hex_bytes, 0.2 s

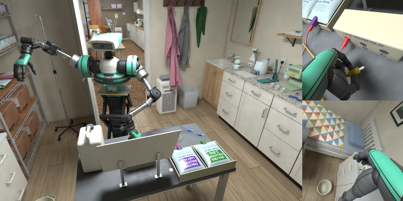R -775 388 1095, 0 100 0, -9 0 -100, 96, tips 15 -12 123, 21 106 124, 4 106 125, -13 107 122, -28 104 102. L -139 908 1016, -26 96 -7, -92 -22 31, 2, tips 19 -34 106, 18 -58 108, 7 -45 62, -10 -42 57, -22 -42 51. Base. Camera 1754, -1 46 89, 100 2 0

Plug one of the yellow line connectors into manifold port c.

8008008008008008000008008008008008008008008008008008008008008008008A389B83A70699452AFFF800800800800800800800800800800800800800800800800800800
